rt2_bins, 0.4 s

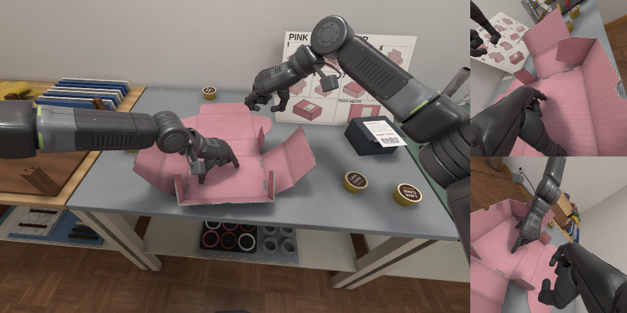R 624 -111 922, 19 4 -98, 4 100 5, 15, tips 17 25 106, 17 68 107, 7 43 74, -10 40 66, -22 39 60. L 535 15 773, 1 -1 -100, -46 89 -1, 73, tips 15 15 121, 15 -103 125, 6 -44 74, -9 -40 66, -21 -39 59. Base. Head -3 39. Camera 155 -4 1264, 67 -4 -74, -5 -100 1

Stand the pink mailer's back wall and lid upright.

0 153 125 78 122 121 127 213 128 128 128 128 128 128 128 128 128 128 128 128 128 128 128 128 128 128 128 128 128 101 128 128 128 128 128 128 128 128 128 128 128 128 128 128 128 128 128 128 128 128
